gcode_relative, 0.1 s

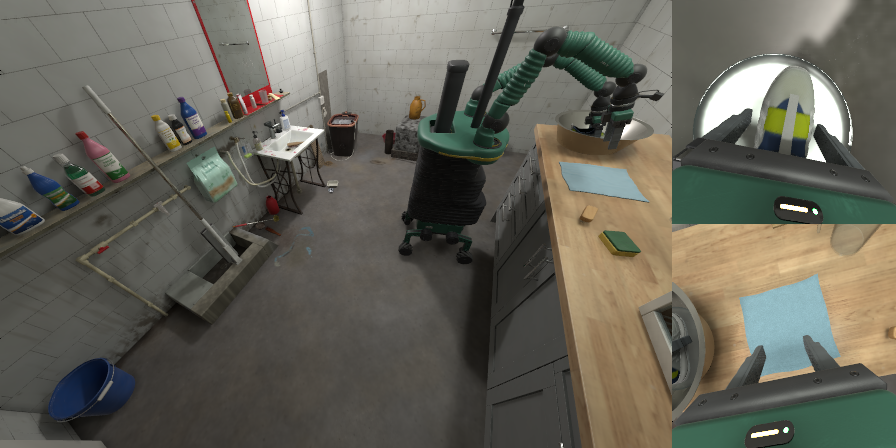R 504 -281 1088, 32 -7 -94, -21 -98 0, 65. L 660 50 945, 33 -7 -94, -23 -97 0, 106. Base. Camera -367 -1477 1648, -24 66 -71, 96 25 -9

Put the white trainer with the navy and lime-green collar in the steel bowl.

T2 G91 G1 X-2.2 Y0.4 Z6.0
